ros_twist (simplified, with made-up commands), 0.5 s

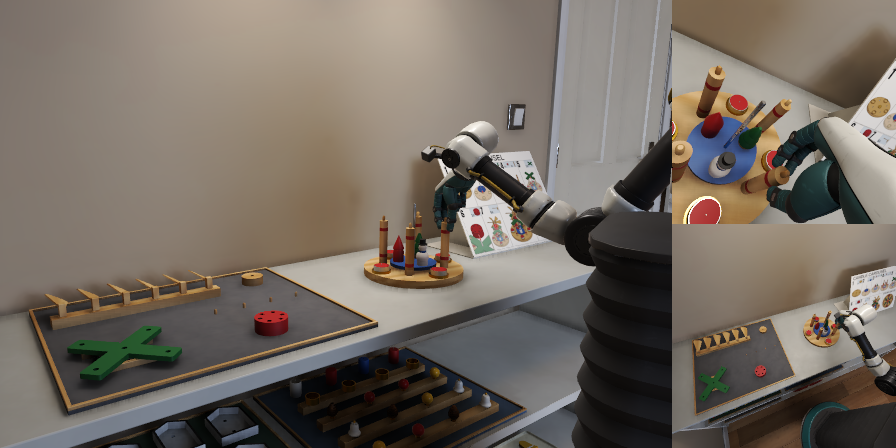R 529 -307 949, -2 3 -100, 73 -68 -3, 19, tips 15 29 125, 24 64 126, 6 63 125, -10 42 56, -22 42 51. Base. Camera 33 871 1205, 56 -81 -20, -82 -57 0

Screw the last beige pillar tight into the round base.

twist: {linear: {x: 0.001, y: -0.002, z: -0.002}, angular: {x: 0.03, y: -0.05, z: 1.95}}
gripper: {position: 0.020}
thumb: {thumb_x: 0.000, thumb_y: 0.001, thumb_z: 0.000}
index: {index_x: 0.000, index_y: 0.000, index_z: 0.000}
middle: {middle_x: 0.000, middle_y: 0.000, middle_z: 0.000}
ring: {ring_x: 0.000, ring_y: -0.004, ring_z: 0.012}
little: {little_x: 0.000, little_y: -0.005, little_z: 0.016}
cmd_vel: {linear: {x: 0.000, y: 0.000}, angular: {z: 0.000}}
